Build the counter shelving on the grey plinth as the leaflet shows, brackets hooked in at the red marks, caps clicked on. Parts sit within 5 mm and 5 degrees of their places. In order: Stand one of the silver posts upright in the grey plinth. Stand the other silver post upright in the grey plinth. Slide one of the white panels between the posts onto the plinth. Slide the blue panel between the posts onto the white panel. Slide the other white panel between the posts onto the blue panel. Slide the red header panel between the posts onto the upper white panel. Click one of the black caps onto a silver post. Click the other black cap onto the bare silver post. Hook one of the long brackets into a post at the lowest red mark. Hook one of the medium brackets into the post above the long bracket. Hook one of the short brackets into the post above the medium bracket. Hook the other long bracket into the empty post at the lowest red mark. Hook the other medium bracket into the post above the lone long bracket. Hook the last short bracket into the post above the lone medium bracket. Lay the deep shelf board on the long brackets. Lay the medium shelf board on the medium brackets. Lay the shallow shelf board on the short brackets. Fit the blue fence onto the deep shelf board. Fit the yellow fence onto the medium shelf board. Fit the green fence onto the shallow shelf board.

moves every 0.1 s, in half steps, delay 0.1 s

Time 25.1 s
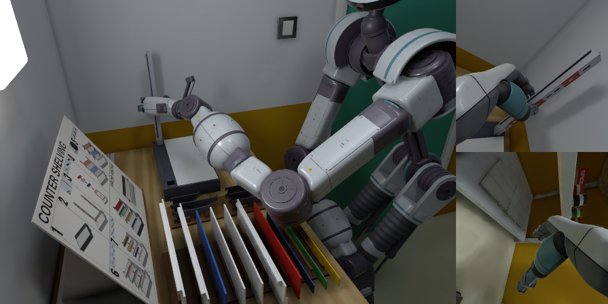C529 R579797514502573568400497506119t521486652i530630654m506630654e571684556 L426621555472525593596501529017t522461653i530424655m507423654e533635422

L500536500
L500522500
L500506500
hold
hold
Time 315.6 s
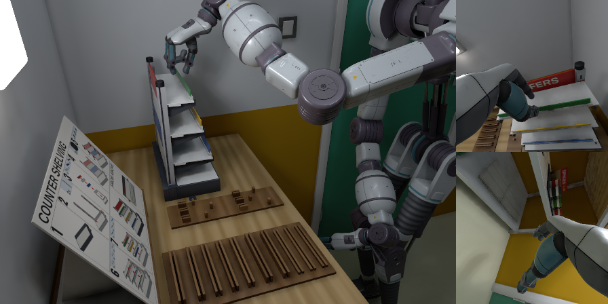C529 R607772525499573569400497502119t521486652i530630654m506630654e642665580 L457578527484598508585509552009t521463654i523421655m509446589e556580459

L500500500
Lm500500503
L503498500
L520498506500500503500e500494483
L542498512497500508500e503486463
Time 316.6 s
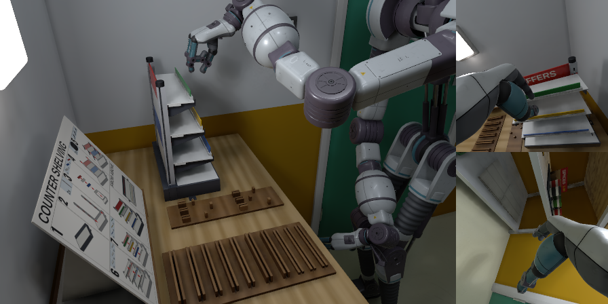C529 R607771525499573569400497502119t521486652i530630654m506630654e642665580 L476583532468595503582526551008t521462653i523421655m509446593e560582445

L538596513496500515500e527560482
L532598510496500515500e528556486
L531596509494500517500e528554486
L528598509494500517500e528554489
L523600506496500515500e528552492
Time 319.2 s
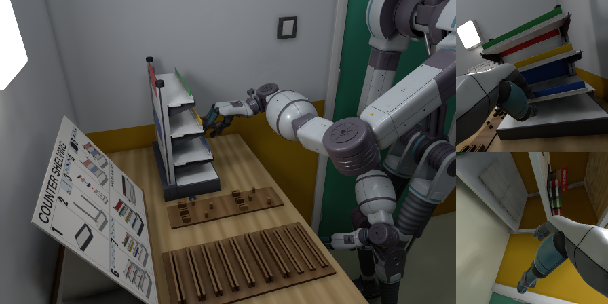C529 R607772525499573569400497502119t521486652i530630654m506630654e642665580 L478640533440580495569555547008t521462653i523421655m509446593e575609442

hold
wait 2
L501500501
L503500500
L503500500
L503500500e496494499
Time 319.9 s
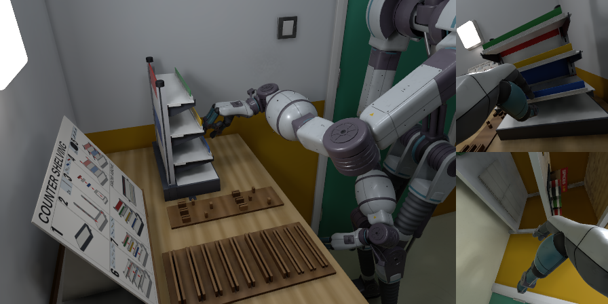C529 R607772525499573569400497502119t521486652i530630654m506630654e642665580 L479640533440580495569555547008t521462653i523421655m509446593e575609442

L504500501
L504500501
L507500502
L515494504
L523490506
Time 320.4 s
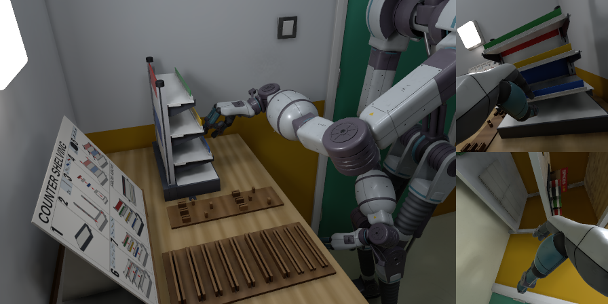C529 R607772525499573569400497502119t521486652i530630654m506630654e642665580 L481639534440580495569555547008t521462653i524421655m509446593e575609441

L517492506
hold
hold
hold
L507480502
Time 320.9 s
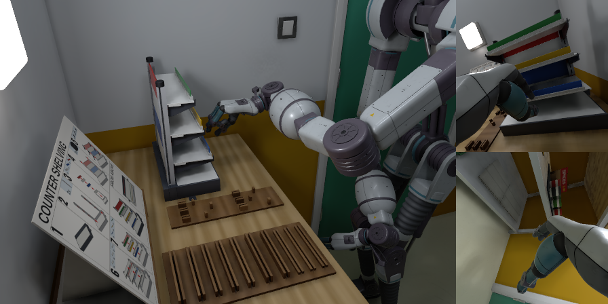C529 R607772525499573569400497502119t521486652i530630654m506630654e642665580 L483638534440580495569555547008t521462653i524421655m509446593e575609441

L514458503e490482496
L515432504e485470496
L515418504499500499500e482468498
L508406503500500494500e479464498
L500400500502500493500e476458501
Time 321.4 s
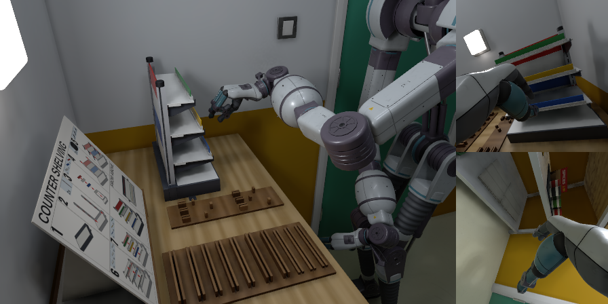C529 R607772525499573569400497502119t521486652i530630654m506630654e642665580 L486620535441581495570554547008t521462653i523421655m509446593e571602440

L490398498503500492500e475452502
L482400495502500490500e473450507
L480400494502500490500e473448507
L477400494502500490500e473446509
L469402491503500489500e474444511
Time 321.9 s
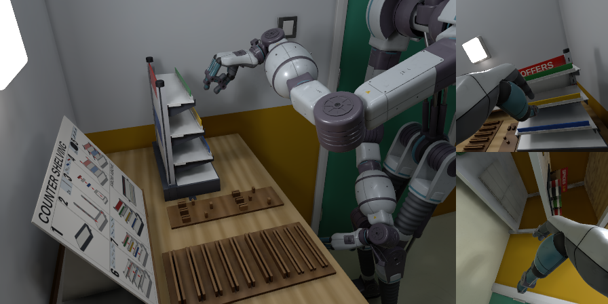C529 R607772525499573569400497502119t521486652i530630654m506630654e642665580 L482592534448586497574547548008t521462653i524421655m509446593e564588442

L458408488504500487500e476446512
L439420484504500487500e479448512
L424438479504500487500e481452515
L414466475504500487500e486464514
L410494473503500492500e490478513
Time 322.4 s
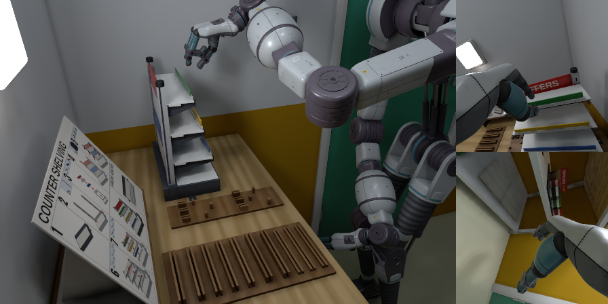C529 R607771525499573569400497502119t521486652i530630654m506630654e642665580 L465573529460592501580534550008t521462653i524421655m509446593e558575446

L418520476501500496500e496494510
L431532481501500499500e498504507
L449536485e501510504
L468534490
L486518494
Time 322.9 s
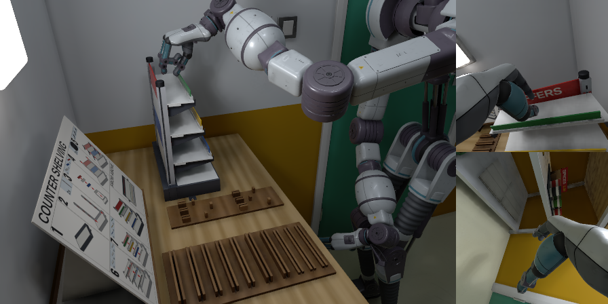C529 R607772525499573569400497502119t521486652i530630654m506630654e642665580 L449580524463593502581531550008t521462653i523421655m509446593e557575449

L497510497
hold
hold
L490506498
L482512495
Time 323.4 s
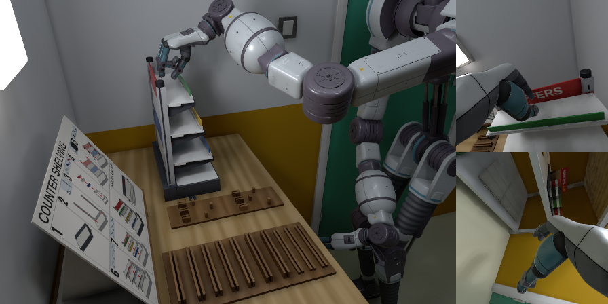C529 R607772525499573569400497502119t521486652i530630654m506630654e642665580 L448582524462593502580532550008t521462653i523421655m509446593e557575449

L482510495
L487504496
L492498497
L493498498
L500500500
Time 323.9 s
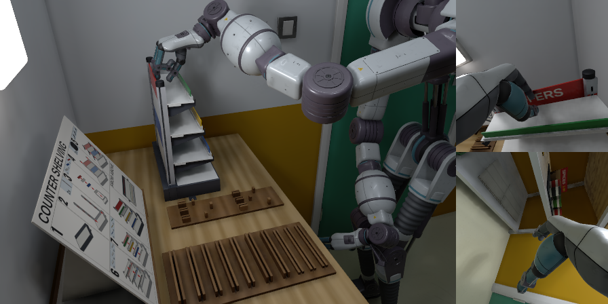C529 R607772525499573569400497502119t521486652i530630654m506630654e642665580 L445583523462593501580532550007t521462653i524423655m509446593e557575449

L507500502
L508502503
L508500503
L507500502
hold
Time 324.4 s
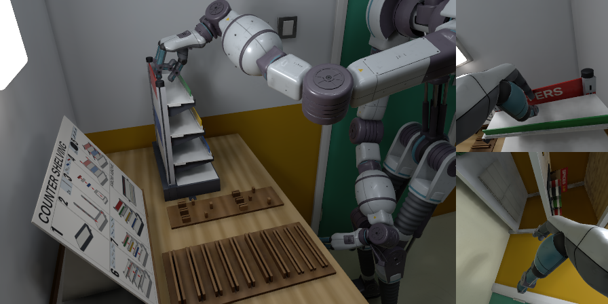C529 R607772525499573569400497502119t521486652i530630654m506630654e642665580 L446583523462593502580532550008t521462653i524422655m509446593e557576449

hold
hold
L508486503
L521470507
L538470510e500486492
L551484515e502496487
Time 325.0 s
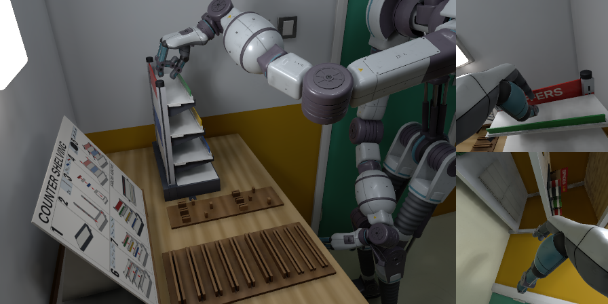C529 R607772525499573569400497502119t521486652i530630654m506630654e642665580 L450579525462593502580532550008t521462653i524422655m509446593e557575448

L552502514e504510490
L545520512500500497500e507520493
L525528509e507520496
L507536504e506520497
L500540500e506520497
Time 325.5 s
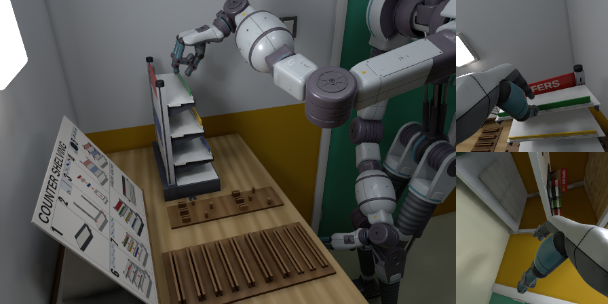C529 R607772525499573569400497502119t521486652i530630654m506630654e642665580 L460582528462593502581532550008t521462653i524422655m509446593e559579446

L499530499e506514497
L500514500
L500506500
hold
hold
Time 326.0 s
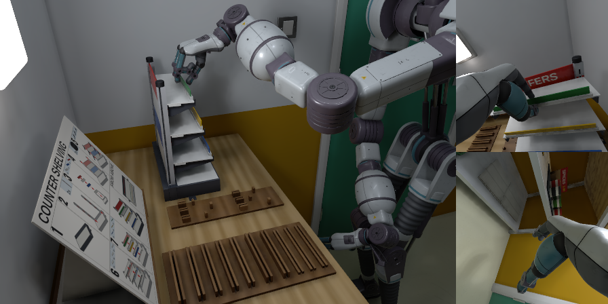C529 R607772525499573569400497502119t521486652i530630654m506630654e642665580 L460588528463593502581531550008t521462653i524422655m509446593e560581446

L503500500
L507500502
hold
L503500500
L501502501
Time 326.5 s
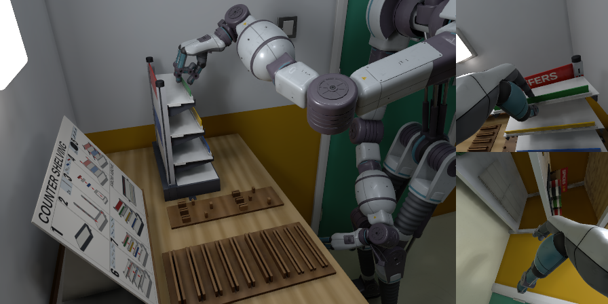C529 R607772525499573569400497502119t521486652i530630654m506630654e642665580 L461588528463593502581531550008t521462653i524422655m509446593e560581446

L501502501
hold
hold
hold
L496500499
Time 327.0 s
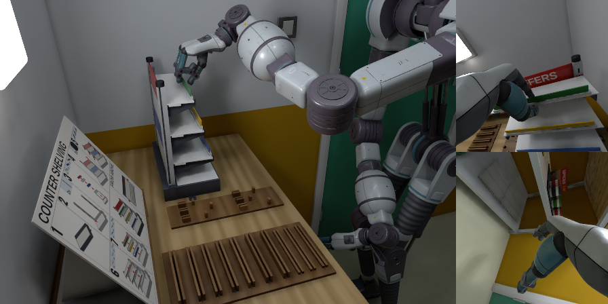C529 R607772525499573569400497502119t521486652i530630654m506630654e642665580 L461588528463593502581531550008t521462653i524422655m509446593e560581446

L493498498
L493494498
L499478499
L507462502
L532466510498500507500
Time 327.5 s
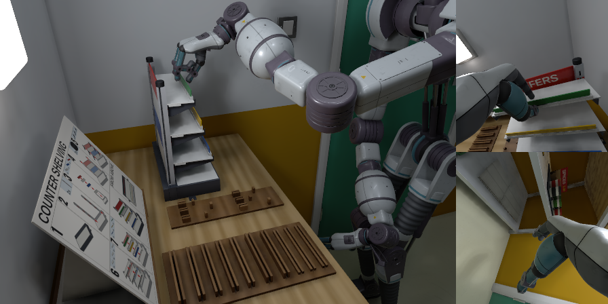C529 R607772525499573569400497502119t521486652i530630654m506630654e642665580 L461583528463593502581531550008t521462653i524422655m509446593e559579446

L559484518497500511500e504502487
L573508521496500515500e509516483
L573524518494500517500e513526485
L555556516494500514500e517540489
L532578510496500513500e521544490
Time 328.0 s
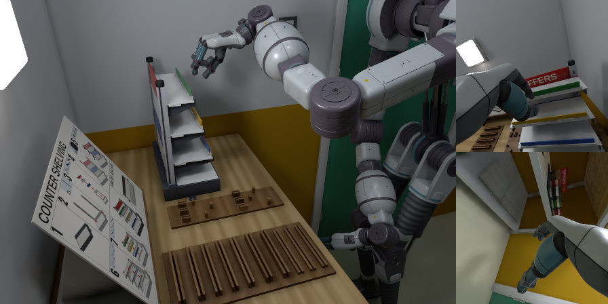C529 R607772525499573569400497502119t521486652i530630654m506630654e642665580 L477586533450587498575544548008t521462653i524422655m509446593e562585442

L517590506497500511500e521548490
L507588502498500510500e521544493
L496582499497500506500e518538496
L482568495499500504500e516528499
L477558494e511522500
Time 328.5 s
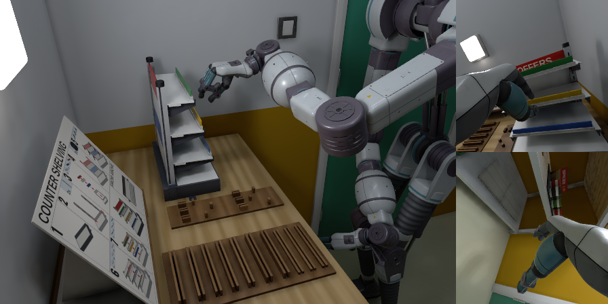C529 R607771525499573569400497502119t521486652i530630654m506630654e642665580 L477609533444582496572551547008t521462653i524422655m509446593e567596441

L482542495e507514499
L492522497
hold
hold
hold
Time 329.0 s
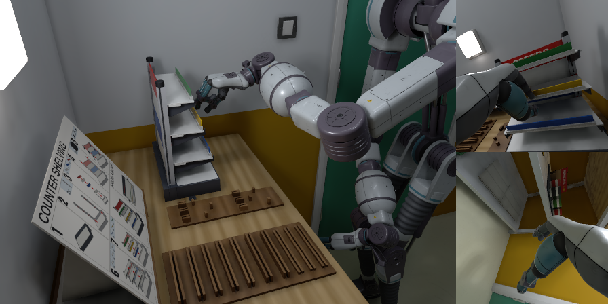C529 R607772525499573569400497502119t521486652i530630654m506630654e642665580 L475614532444582496572551547008t521462653i524422655m509446593e569598440

L493500498
L489500497
L490500498
L494500500
L497498500
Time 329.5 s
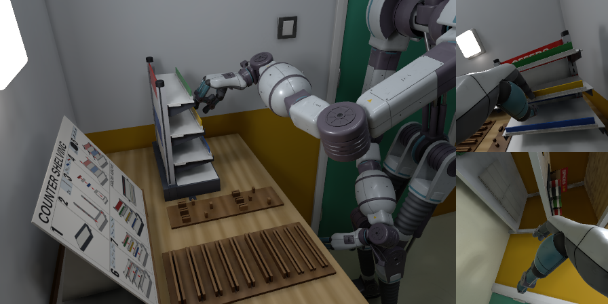C529 R607772525499573569400497502119t521486652i530630654m506630654e642665580 L473614532444583496572551547008t521462653i524422655m509446593e568598441

L499498499
hold
hold
hold
hold
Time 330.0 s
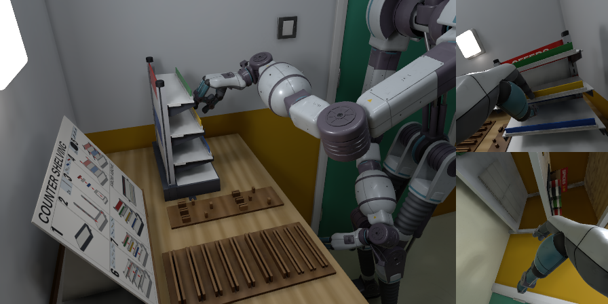C529 R607772525499573569400497502119t521486652i530630654m506630654e642665580 L473614531444582496572551547008t521462653i524422655m509446593e568597441

L501500501
L506500503
L511502503
L520508506
L528516509
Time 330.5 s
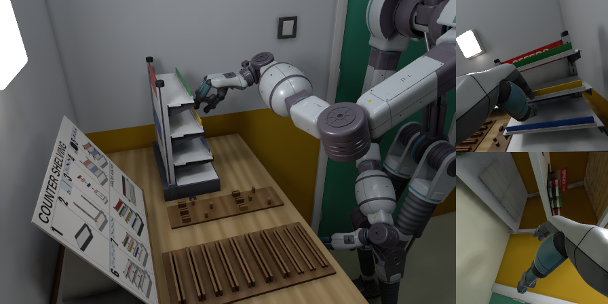C529 R607772525499573569400497502119t521486652i530630654m506630654e642665580 L475615532444582496572551547008t521462653i524422655m509446593e569599441

L528534509499500504500e510516499
L523548506498500507500e513522499
L514558503498500507500e514526500
L507558502497500508500e514526503
L504548501497500508500e511522503
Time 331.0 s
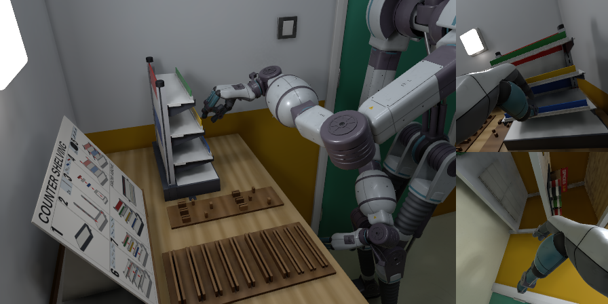C529 R607772525499573569400497502119t521486652i530630654m506630654e642665580 L480627534439579495569556546008t521462653i524422655m509446593e572605441

L504534501
L501518499
L500506500
L500502500
L500502500500500500500
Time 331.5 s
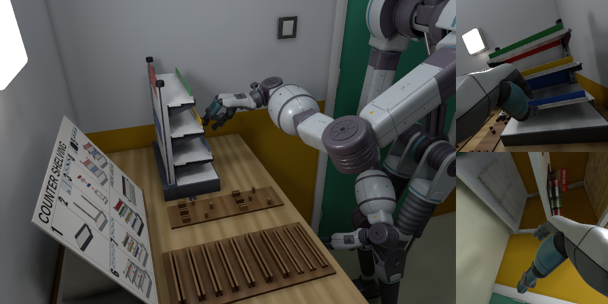C529 R607772525499573569400497502119t521486652i530630654m506630654e642665580 L481632534437578494568558546008t521462653i524422655m509446593e574607441

Lt500502500i500499500
L490506498t500504500i499496499
L479510495t500504500
L472512494i499497500
L470510492499500501500e496494504
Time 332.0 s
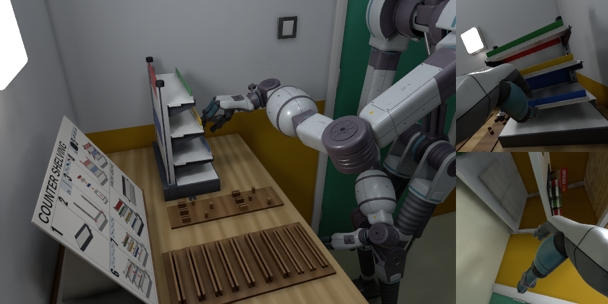C529 R607772525499573569400497502119t521486652i530630654m506630654e642665580 L477634533437578494567558546014t521466653i523418654m509446593e574607442

L473514493e497494503
L477518494e500500503
L489524497e503506503
L496522499e503508503
L500512500e501504501
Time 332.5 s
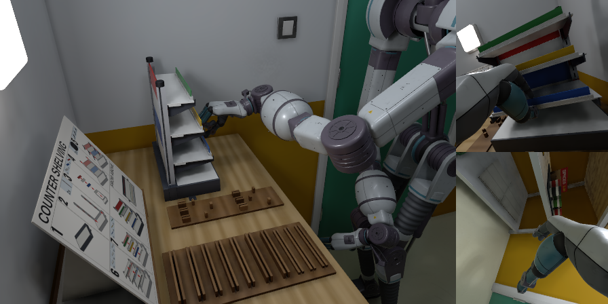C529 R607772525499573569400497502119t521486652i530630654m506630654e642665580 L472639532437577494567559545014t521466653i523417655m509446593e573608442

L500506500
hold
hold
L503500500
L507500502
hold
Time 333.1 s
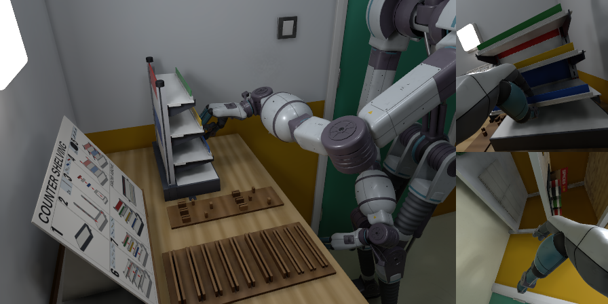C529 R607772525499573569400497502119t521486652i530630654m506630654e642665580 L472640532437577494567559545014t521466653i523417655m509446593e574608442

L503500503
L501500501
L503500500
hold
hold
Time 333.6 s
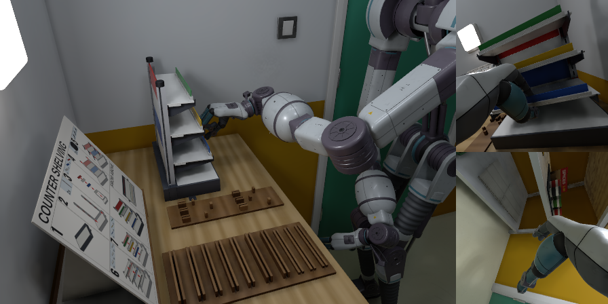C529 R607772525499573569400497502119t521486652i530630654m506630654e642665580 L473640532437577494567559545014t521466653i523417655m509446593e574608442

hold
L499500501
L497500500
L494500500
L493498498
L496486499
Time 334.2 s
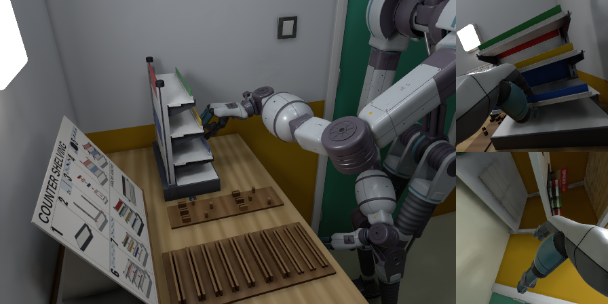C529 R607772525499573569400497502119t521486652i530630654m506630654e642665580 L472640532437577494567559545014t521466653i523417655m509446593e574608443

L500476500
L511474506
L525480509e497494497
L539486512e500498497
L549490513e504506499
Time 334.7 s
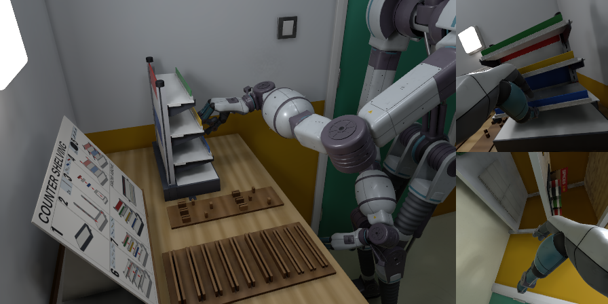C529 R607772525499573569400497502119t521486652i530630654m506630654e642665580 L476634533437577494567559545014t521466653i523417655m509446593e573607442

L559492518e506512500
L565486518e506510503
L569478519e504508504
L569474519e501506507
L556480518e500506508
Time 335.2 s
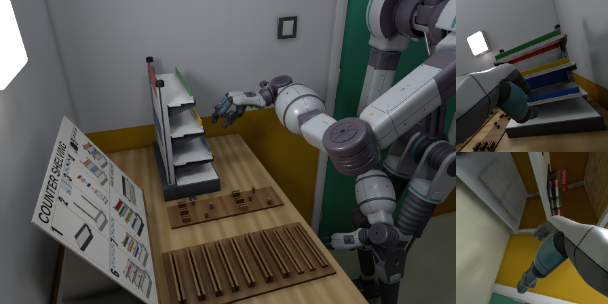C529 R607771525499573569400497502119t521486652i530630654m506630654e642665580 L493630538436577494567559545014t521466653i523417655m509446593e575609442

L539484512e500504508
L520492506e500500506
hold
hold
hold
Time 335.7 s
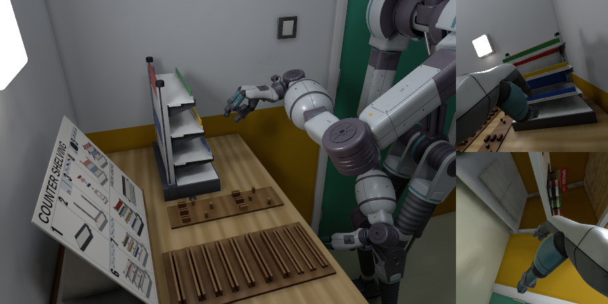C529 R607772525499573569400497502119t521486652i530630654m506630654e642665580 L500627540437577494567559545014t521466653i523417655m509446593e575610443

hold
L482506495
L462514490
L444522482e499494493
L432524479e496490493
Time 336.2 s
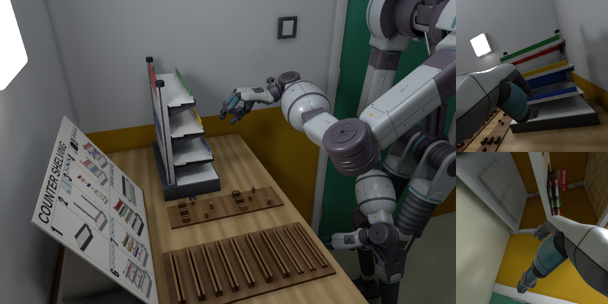C529 R607772525499573569400497502119t521486652i530630654m506630654e642665580 L493630538437577493567559545014t521466653i523417655m509446593e575609442

L430520479e494490494
L434514481e494490497
L439508484e493490498
L448506486e494490500
L461514488e499496501
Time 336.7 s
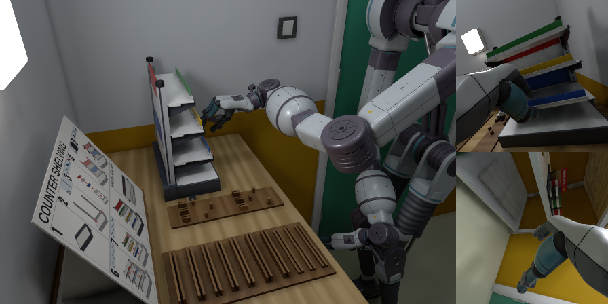C529 R607772525499573569400497502119t521486652i530630654m506630654e642665580 L476634533437577493567558545014t521466653i523417655m509446593e573607442

L472518491
L487524496
L499526499
L503516500
L506504500
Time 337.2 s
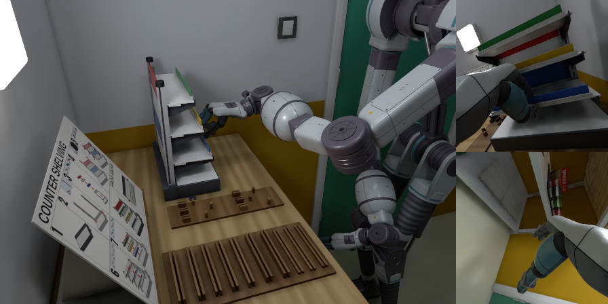C529 R607772525499573569400497502119t521486652i530630654m506630654e642665580 L472640532437577494567559545014t521466653i523417655m509446593e574609443

L506500500
L504500501
L504500501
hold
hold
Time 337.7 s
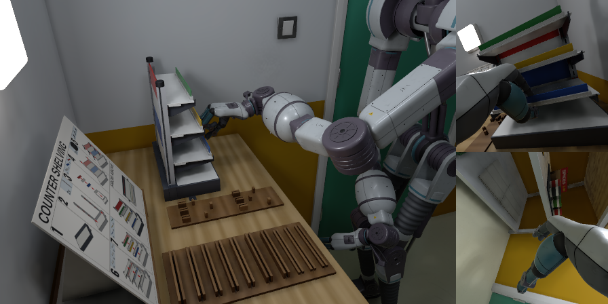C529 R607772525499573569400497502119t521486652i530630654m506630654e642665580 L473640532437577494567559545014t521466653i523417655m509446593e574609443

hold
hold
L497500500
L493500498e494494500
L492500497e494492500
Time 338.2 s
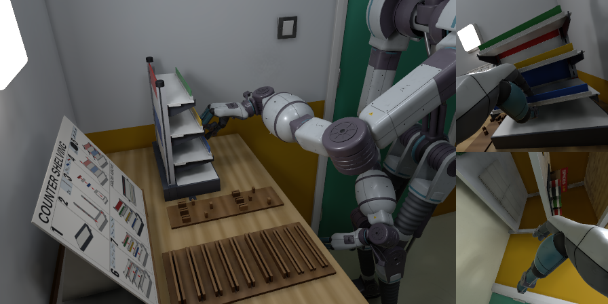C529 R607772525499573569400497502119t521486652i530630654m506630654e642665580 L473640532437577494567559545014t521466653i523417655m509446593e574608443

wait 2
L500500500
hold
L500498500
L499488501
L501476501
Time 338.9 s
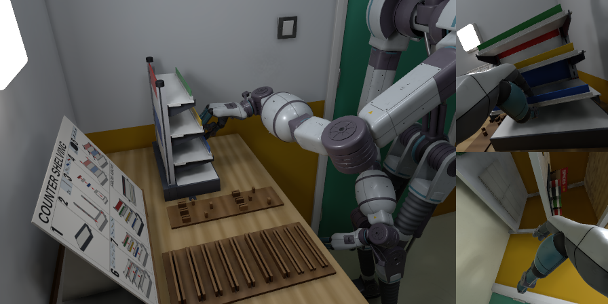C529 R607772525499573569400497502119t521486652i530630654m506630654e642665580 L472639532437577494567559545014t521466653i523417655m509446593e574608442

L510474504
L520480506
L532486510e500500497
L544490513e501502499
L552492516e503508500
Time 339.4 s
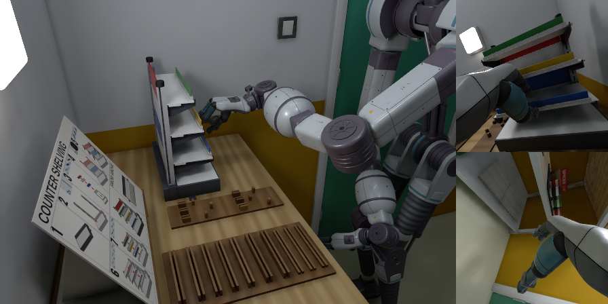C529 R607772525499573569400497502119t521486652i530630654m506630654e642665580 L477634534437577494567559545014t521466653i523417655m509446593e573607442

L555492516e504510501
L561486516e506510503
L562480518e504506504
L551484515e501504507
L535488510e500504506
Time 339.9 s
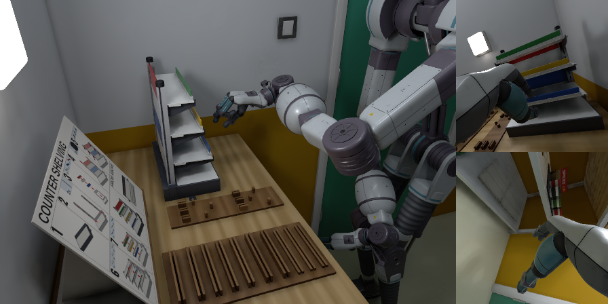C529 R607771525499573569400497502119t521486652i530630654m506630654e642665580 L493630538436577494567559545014t521466653i523417655m509446593e575609442

L517494506
hold
hold
L500500500
L503498500t500502500i500499500
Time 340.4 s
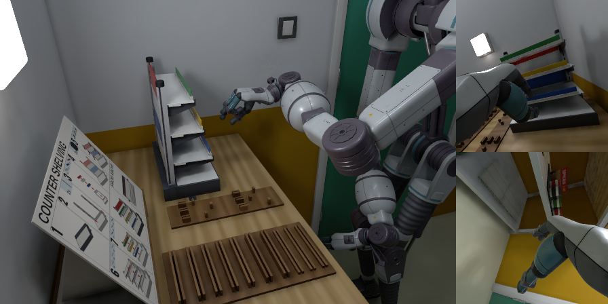C529 R607772525499573569400497502119t521486652i530630654m506630654e642665580 L497629539437577494567559545014t521466653i523417655m509446593e575610443

L515494504t500505500i499495500
L531490509t500509500i499492500
L545488515t500510500i499490500e500504508
L552486516t500511500i499490500e497502511
L554484515i499493500e498504513
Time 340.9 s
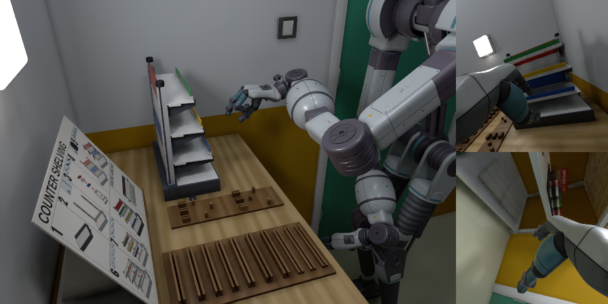C529 R607772525499573569400497502119t521486652i530630654m506630654e642665580 L506626542436577494567559545031t521478653i522406655m509446593e575611444

L552484514e500508514
L542486512e500506514
L532490510i500499500e498504513
L517494506
hold
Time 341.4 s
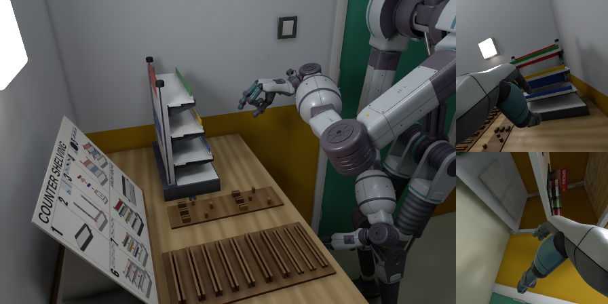C529 R607772525499573569400497502119t521486652i530630654m506630654e642665580 L516623545437577494567559546038t521482653i521402655m509446593e575612447

hold
hold
hold
hold
hold
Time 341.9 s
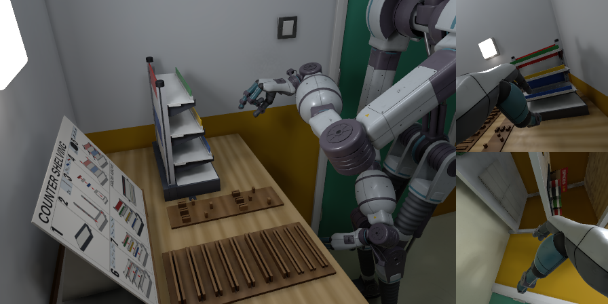C529 R607772525499573569400497502119t521486652i530630654m506630654e642665580 L516623545437577494567559546038t521482653i521402655m509446593e575612447

hold
hold
hold
hold
hold
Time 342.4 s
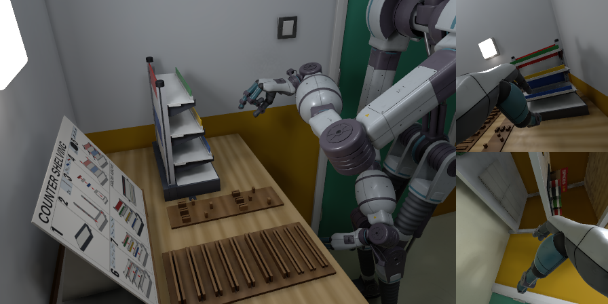C529 R607772525499573569400497502119t521486652i530630654m506630654e642665580 L516623545437577494567559546038t521482653i521402655m509446593e575612447

done
